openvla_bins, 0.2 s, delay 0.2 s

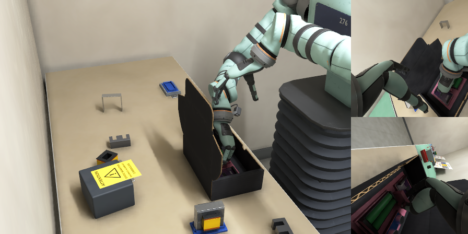R 124 129 1147, -32 86 39, 33 49 -81, 7, tips 13 28 104, 18 47 105, 3 47 105. L 152 -47 995, 1 85 52, 100 -4 4, 81, tips 13 10 103, 18 -89 104, 3 -89 105. Base. Camera 1542, -1 -86 -52

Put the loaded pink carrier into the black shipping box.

128 128 128 128 128 128 0 128 128 128 128 128 128 128 128 128 127 126 127 130 127 128 255 128 126 128 128 130 128 128 130 128 128 128 128
